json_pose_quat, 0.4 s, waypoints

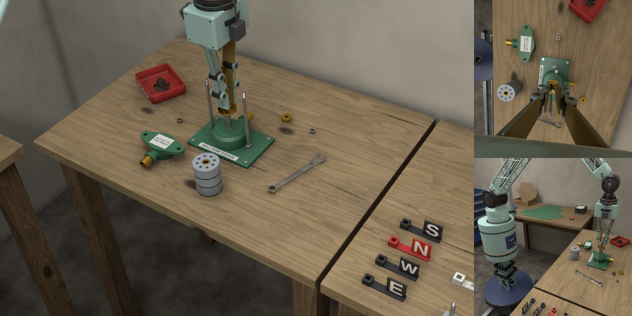R 860 10 138, 0 0 -100, 100 -1 0, 15. Camera -50 -753 997, 58 48 -66, 58 -81 -8
{"arm": {"position": [0.860, 0.010, 0.138], "rotation": [0.001, 0.710, 0.704, 0.002], "gripper": 0.015}}

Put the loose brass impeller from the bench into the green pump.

{"arm": {"position": [0.860, 0.010, 0.128], "rotation": [0.002, 0.712, 0.702, 0.002], "gripper": 0.000}}
